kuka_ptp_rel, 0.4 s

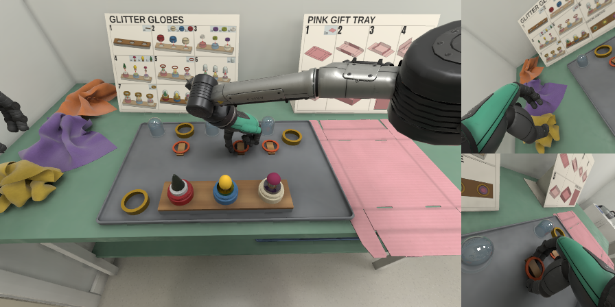R joints 111 7 -112 78 -106 95 -49, 574 -30 23, 0 0 -100, 51 -86 0, 45, tips 15 16 125, 24 76 126, 6 76 126, -10 40 66, -21 39 59. L joints 140 102 -107 127 75 -81 35, 440 400 181, 0 0 -100, -99 -17 0, 39, tips 15 -19 124, 24 -74 125, 6 -74 126, -10 -41 65, -21 -39 59. Torso joints 173. Base. Head 0 35. Camera 181 0 414, 68 0 -74, 0 -100 0

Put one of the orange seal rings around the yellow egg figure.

R: PTP_REL {A1 0.82, A2 0.24, A3 0.51, A4 0.33, A5 0.48, A6 0.65, A7 -0.38}
R: GRIP(27.9)
R: SET_thumb({thumb_x 0.9, thumb_y 11.1, thumb_z -2.2})
R: SET_index({index_x -0.7, index_y -3.4, index_z -1.2})
R: SET_middle({middle_x 0.0, middle_y -4.2, middle_z -1.5})
R: SET_ring({ring_x 0.0, ring_y 0.0, ring_z -3.1})
R: SET_little({little_x 1.1, little_y 0.0, little_z -2.5})
L: PTP_REL {A1 0.01, A2 0.05, A3 0.02, A4 0.04, A5 0.01, A6 -0.02, A7 -0.01}
L: GRIP(39.0)
